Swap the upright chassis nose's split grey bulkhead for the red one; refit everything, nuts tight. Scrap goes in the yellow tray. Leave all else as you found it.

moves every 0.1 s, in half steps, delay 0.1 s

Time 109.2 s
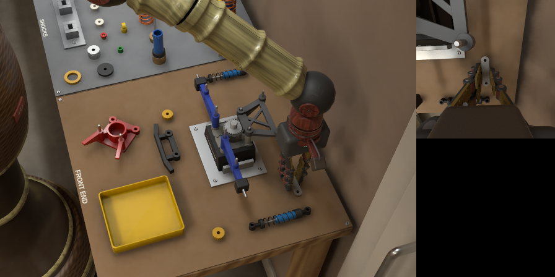C555 R549791435502600499595499530018e457672458

hold
hold
hold
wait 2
R497474500
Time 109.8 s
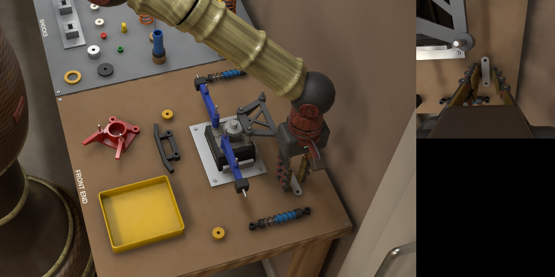C555 R549791435502600499595499530029e457672458

R496448501500500500497
R494418503
R487404507
R476398516
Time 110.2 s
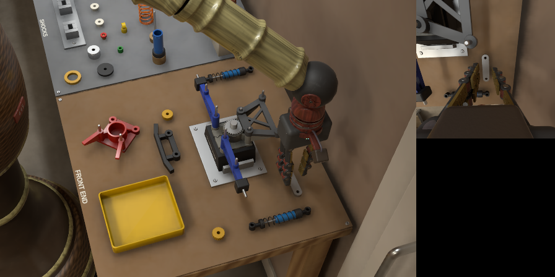C555 R549782435502600499595499530029e455665458

R462406527
R449420540
R438434551499500501500
R429448557
